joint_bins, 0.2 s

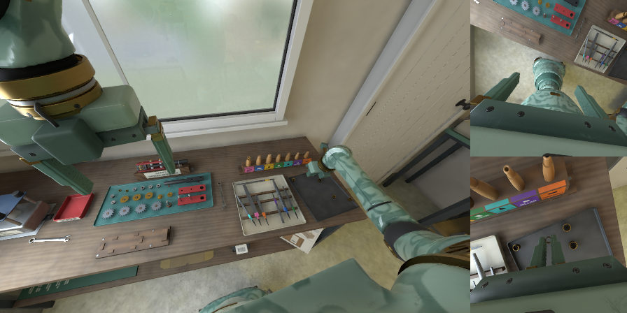R joints 14 39 4 81 62 -85 27, 477 -512 742, 33 -6 -94, -18 -98 0, 11. L joints 145 29 -105 120 159 -95 111, 338 86 1156, 1 -1 -100, 0 -100 1, 110. Torso joints 313. Base. Camera 152 -25 1349, 65 -21 -73, -30 -95 0

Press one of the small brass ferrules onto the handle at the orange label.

152 131 126 117 129 109 151 0 128 128 128 128 128 128 128 255 128 128 128 128
